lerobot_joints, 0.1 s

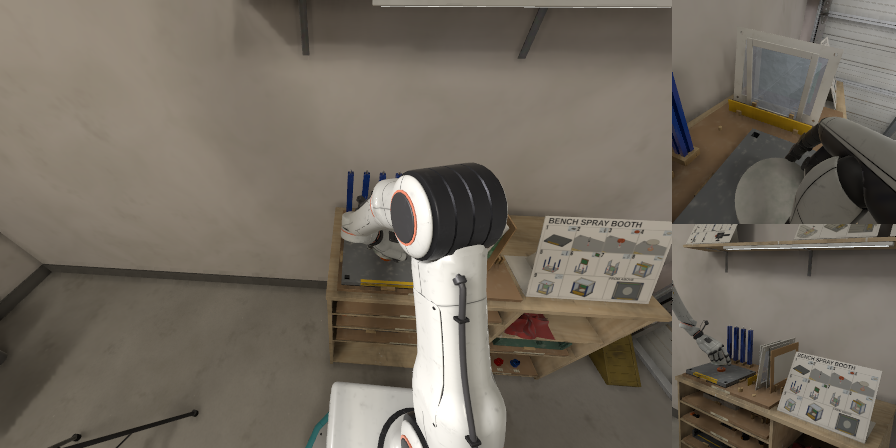R joints -18 27 115 -80 56 148, 650 16 112, 41 1 -91, 4 -100 1, 79, tips 22 -2 177, 21 133 178, 9 64 89, -14 61 79, -31 59 72. Torso joints 551. Base. Camera 24 164 821, 72 6 -70, 8 -100 0
{"j1.pos": -17.7, "j2.pos": 26.9, "j3.pos": 114.8, "j4.pos": -79.5, "j5.pos": 56.4, "j6.pos": 148.0, "grip.pos": 58, "thumb_x.pos": 21.5, "thumb_y.pos": -2.1, "thumb_z.pos": 176.9, "index_x.pos": 21.3, "index_y.pos": 132.7, "index_z.pos": 178.2, "middle_x.pos": 9.3, "middle_y.pos": 64.3, "middle_z.pos": 88.9, "ring_x.pos": -14.2, "ring_y.pos": 61.2, "ring_z.pos": 79.4, "little_x.pos": -30.9, "little_y.pos": 59.2, "little_z.pos": 72.1, "t1.pos": 550.6, "forward.pos": 0.0, "left.pos": 0.0, "turn_left.pos": 0.0}

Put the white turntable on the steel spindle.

{"j1.pos": -17.7, "j2.pos": 27.7, "j3.pos": 114.6, "j4.pos": -79.9, "j5.pos": 56.1, "j6.pos": 148.7, "grip.pos": 47, "thumb_x.pos": 22.3, "thumb_y.pos": 12.5, "thumb_z.pos": 178.3, "index_x.pos": 22.0, "index_y.pos": 117.9, "index_z.pos": 179.4, "middle_x.pos": 9.3, "middle_y.pos": 64.4, "middle_z.pos": 88.8, "ring_x.pos": -14.5, "ring_y.pos": 61.7, "ring_z.pos": 79.0, "little_x.pos": -30.3, "little_y.pos": 59.1, "little_z.pos": 72.1, "t1.pos": 550.6, "forward.pos": 0.0, "left.pos": 0.0, "turn_left.pos": 0.0}
